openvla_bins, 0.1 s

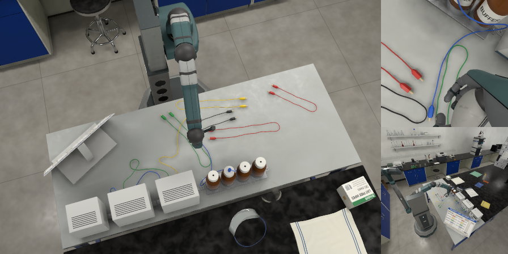R 33 32 2005, -5 -49 87, 5 87 49, 14, tips 17 26 107, 17 67 108, 6 43 74. Base. Camera 1943, -3 -41 -91

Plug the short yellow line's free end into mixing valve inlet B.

127 121 132 134 130 151 37 128 128 128 128 128 128 128 128 128 128 128 128
